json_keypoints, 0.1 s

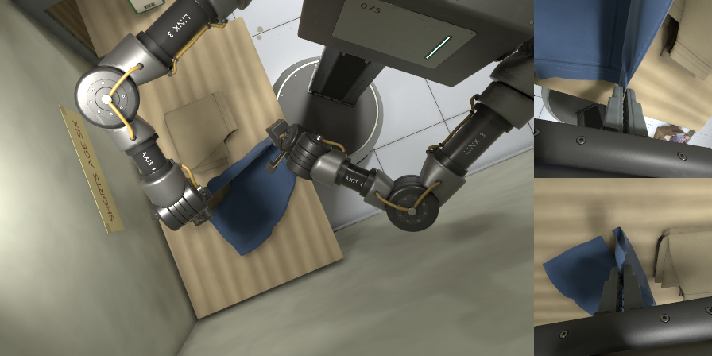R 544 -298 174, -1 -6 -100, -63 -78 5, 4. L 314 -158 111, -8 -32 -94, -53 -79 31, 3. Base. Camera 497 -123 1226, -7 -2 -100, -32 95 0
{"right": {"points": [545.8, -291.5, 293.9, 552.0, -288.8, 173.5, 536.9, -307.6, 174.7]}, "left": {"points": [323.2, -119.6, 223.7, 307.7, -167.7, 114.3, 320.2, -149.1, 106.9]}, "base": [0.0, 0.0, 0.000]}

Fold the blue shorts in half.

{"right": {"points": [556.8, -270.6, 282.5, 565.8, -269.1, 162.1, 548.8, -288.3, 163.4]}, "left": {"points": [329.6, -112.7, 219.7, 314.0, -158.9, 109.3, 327.5, -138.1, 101.7]}}
